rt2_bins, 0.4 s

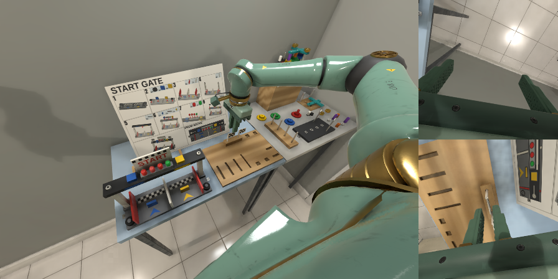R 463 -385 106, 0 3 -100, 99 -16 0, 16. L 475 338 249, 0 0 -100, 0 100 0, 110. Base. Camera 155 -46 530, 54 -39 -74, -58 -81 0

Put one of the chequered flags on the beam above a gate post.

0 128 128 124 128 128 128 218 128 128 128 128 128 128 0 128 128 128
